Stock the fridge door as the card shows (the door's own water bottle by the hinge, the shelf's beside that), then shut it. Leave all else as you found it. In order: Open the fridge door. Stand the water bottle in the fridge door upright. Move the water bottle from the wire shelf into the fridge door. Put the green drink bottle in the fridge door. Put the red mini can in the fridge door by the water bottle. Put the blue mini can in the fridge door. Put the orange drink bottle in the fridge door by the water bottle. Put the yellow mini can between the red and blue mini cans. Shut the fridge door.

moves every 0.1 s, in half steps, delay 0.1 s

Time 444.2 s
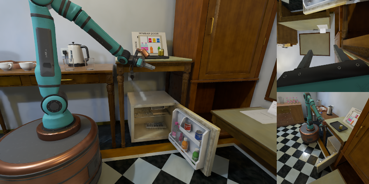C518 R532529503594534500493521597070

R482378555497498492500
R485386569502494496500
R488396581508492501500
R491410596515488507500
R492424606519488512500
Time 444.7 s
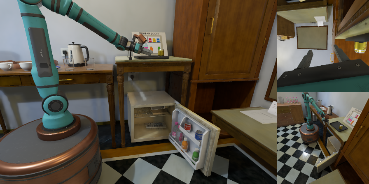C518 R529506515595531502491522597070

R495440614522486517500
R500456621522484519500
R509472623517482521500
R523486620513480519500
R540506609507478514500
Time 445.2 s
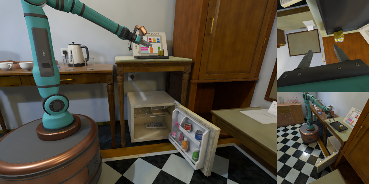C518 R529494543589542518478504597070

R556522592504480509500
R558532566501486504500
R552534541501492503500
R532522519
R515508505
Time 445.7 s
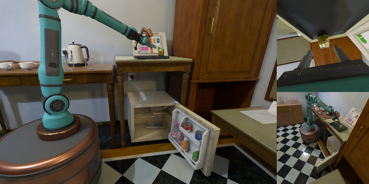C518 R540499560583547529467501594070

hold
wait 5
R497498497
hold
hold
R498498499
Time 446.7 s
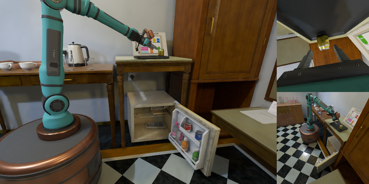C518 R541500560583547529467500594070

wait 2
R509502503
R521508507
R536516513
R543522515
R545522516
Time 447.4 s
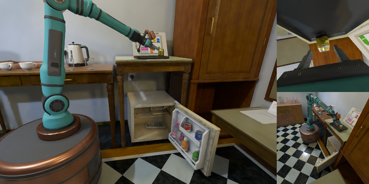C518 R547503562583547529467500594070

R543522515
R541520515
R538520513
R532516511501498498500
R523512508
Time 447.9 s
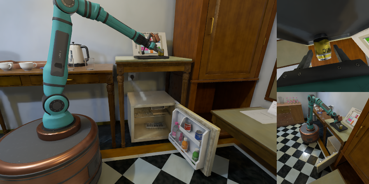C518 R555508565583547529467500594070

R514506503
R506500502500500500500
hold
R498496499
hold
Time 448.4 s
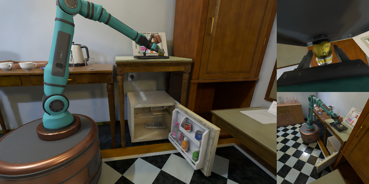C518 R558509566583547530466500594070

R499496497500500500478
R498496499
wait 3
R498498499500500500495
hold
hold
R494486498500500500506
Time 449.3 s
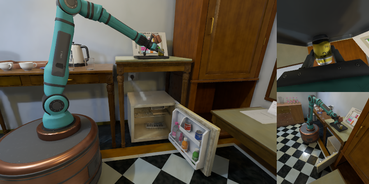C518 R558509566583547530466500594052

R491472495
R483450489
R473438480501504498500
R461434461500510500500
R452440437500516500500
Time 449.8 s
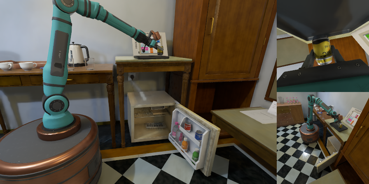C518 R555501564584547529467500595052

R453456408500524500500
R457476387501530498500
R466500373501532496500
R472516367503530497500
R480534369503524496500
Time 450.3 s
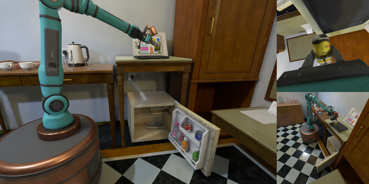C518 R546495543588545513486500599052

R486548373500518498500
R492564383
R497576392
R499588404
R502598414500504502500
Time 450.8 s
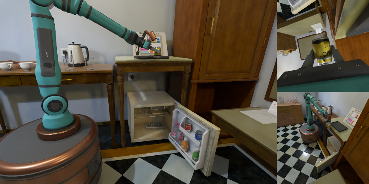C518 R544508516590544505495499600052

R504602424
R505604432500504500500
R508600440
R510596448500500500500
R511590454498496502500
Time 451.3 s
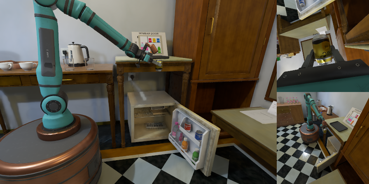C518 R546533500590544503497499600052

R511590456498492502500
R509588458496490502500
R512588459496490502500
R513586461496490502500
R515584463498490500500
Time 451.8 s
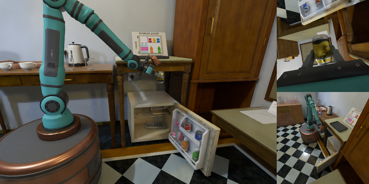C518 R549553491588546508490502600052

R518580464500488500500
R520580466500484498500
R526582469502482498500
R530588474502478498500
R535596476504476501500
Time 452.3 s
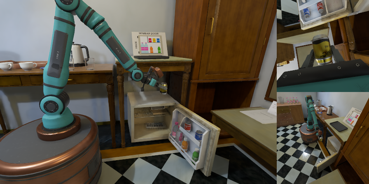C518 R554572483587545518479501598052

R540604478502474502500
R543610478501476502500
R544614478501480502500
R544618477501484504500
R545618476
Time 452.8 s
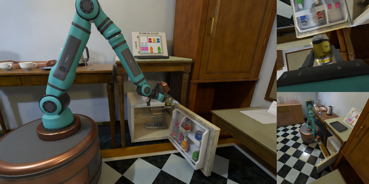C518 R564597478582547534462499593052

R546618478
R545618480501500498500
R546616485503504493500
R547612487506506485500
R545598491507508477500
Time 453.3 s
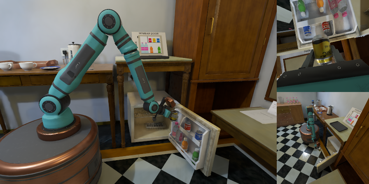C518 R574624474583545535462498593052

R542582491510510471500
R533556492507508471500
R524536494506506474500
R514514497502504482500
R505504498
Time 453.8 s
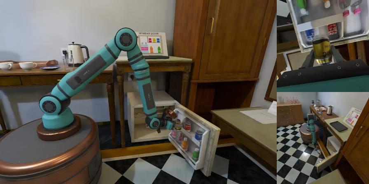C518 R582637473591528532467500594052

hold
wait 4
R499496502
hold
R499494502
hold
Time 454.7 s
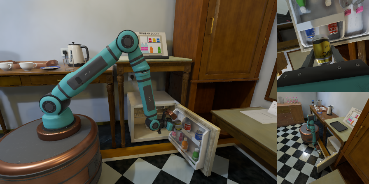C518 R582637473592525531467501595052

hold
hold
R513508506
R530518512501500498500
R550532519503500497500
R562536523504500495500
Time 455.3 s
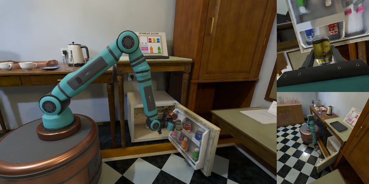C518 R585639474592525531467501595052

R564532524502500494500
R562524523
R559516520501500496500
R557510520501500496500
R551508518
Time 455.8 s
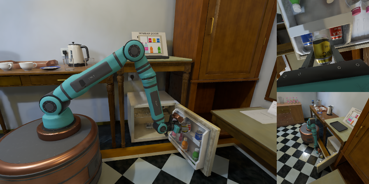C518 R599646479592522532467500595052

R545502518
R540500514501500496500
R536500512
R534500512501500498500
R532502511499500504500
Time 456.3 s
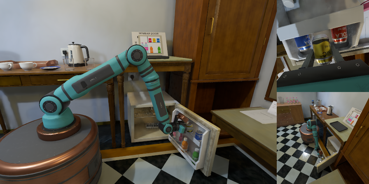C518 R608648482593520532467500594052

R526510509497500509500
R523518508495500515500
R516524508493500521500
R513526506491500525500
R507526505491500526500
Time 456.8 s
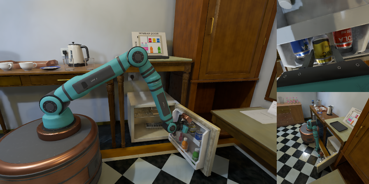C518 R615652484590530531467500594052

R504526501491500525500
R502522501491500520500
R500518500493500514500
R499510502
R499506502499500504500
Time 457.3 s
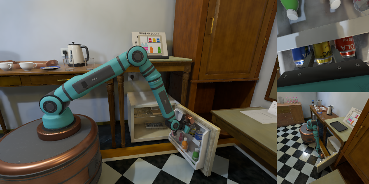C518 R616658485584546529467501594052

R500502500
R500500500500500500510
R498498499500500500505
hold
hold
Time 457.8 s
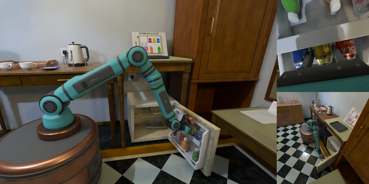C518 R616659485584547529467500594057

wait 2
R489490496
R477484492
R462474487
R451468483
R438460477
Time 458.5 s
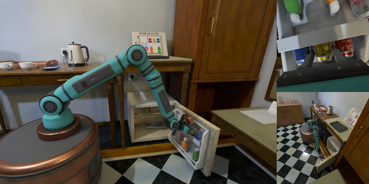C518 R612657483584547529467500594057

R428452471
R419442459499502502500
R414436449499506504500
R413430440500508506500
R415430438500508506460
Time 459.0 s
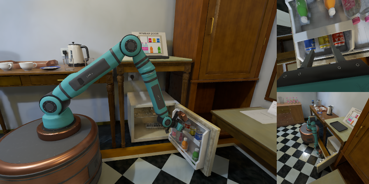C518 R595645475584548527469500595057

R428438443499508504460
R444452456499506504460
R468472474499504502465
R487484488
hold
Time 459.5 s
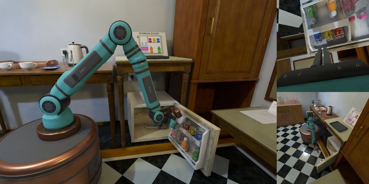C518 R582635465583550523473500596000

hold
hold
hold
R519490497495502505500
R546484492489504511500
R578472488481506518500
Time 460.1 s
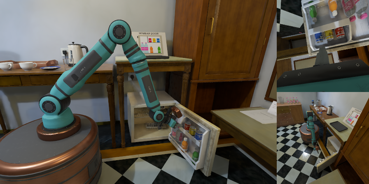C518 R585634464582553521475502597000

R598464482477508523500
R612458483474508529500
R617456483476508531500
R618454489480506534500
R617454490484504535500
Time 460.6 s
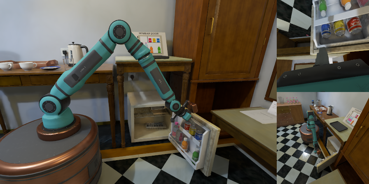C518 R610627461570572506478513597000

R614456493488502534500
R611462499492500535500
R606468505498498534500
R600476510502494533500
R591490515507492531500
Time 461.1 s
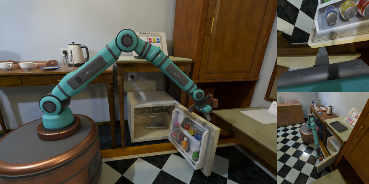C518 R634619461548588502474512596000

R581504516510490525500
R562526516511492520500
R545542512510492516500
R521554507
R504556501
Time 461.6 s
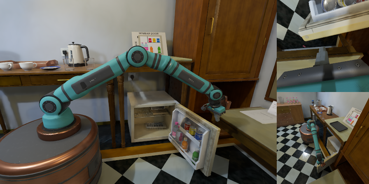C518 R648626464532594511467501594000

R489546496
R481534493500498500500
R474518491
R466506488501498498500
R454498486501496498500
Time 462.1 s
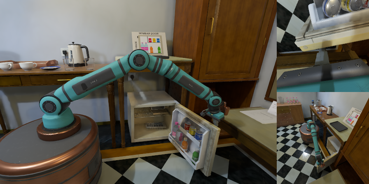C518 R645634463532594511466501594000

R445496482501494498500
R435496480501492498500
R422496479503492499500
R407496478501490498500
R394496478501488498500
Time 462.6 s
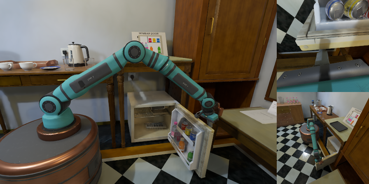C518 R629634458533593514461500592000

R382496482501486498500
R373496489503484497500
R368496494502484496500
R365496501502484496500
R364496508501486498500
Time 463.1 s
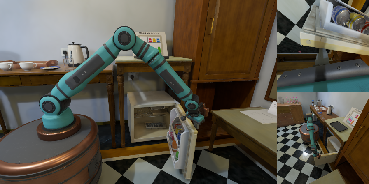C518 R602634456534592519450501587000

R364496516503486499500
R365496526503484499500
R368496533501484498500
R370498541501484498500
R372498547501486498500
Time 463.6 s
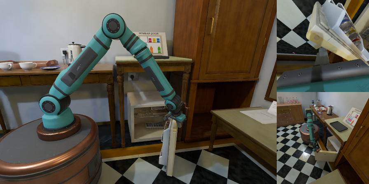C518 R573633461533591524441501580000

R375498555504484498500
R378496563504484498500
R381498568504484498500
R384498575503484497500
R389498583503484497500
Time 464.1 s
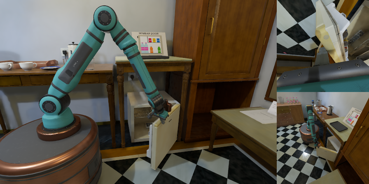C518 R546633475532590530432500573000

R394498587503484497500
R401498593504484499500
R405498595504484499500
R413498597504484499500
R420498597503486497500
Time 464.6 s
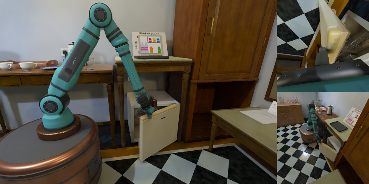C518 R525633495530589535424500565000

R431498595502486499500
R441498592502486499500
R448498586503488500500
R457498579504490499500
R464498570504490499500
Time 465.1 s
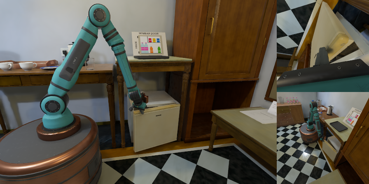C518 R512633515528588539418500557000

R470498562503492498500
R476498555502492499500
R480498546502494499500
R485498536
R488498529
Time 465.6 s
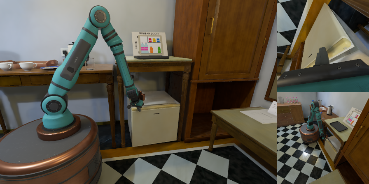C518 R507633526526587541415501553000

R492498521502498499500
R493496516
R494496513
R496496512500498500500
R497496507
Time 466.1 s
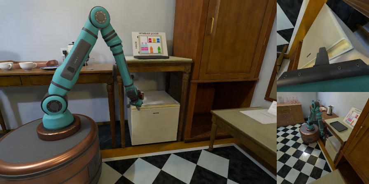C518 R505633530526587542415501552000

R498494497500498500500
R503490477
R506486459
R510478438
R512468426
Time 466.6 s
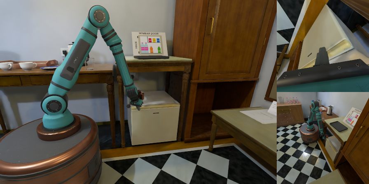C518 R506631525526587543414500551000

R513458416
R514452410500500500540
R511452417500500500540
R509460432500500500540
R505474458498500501540
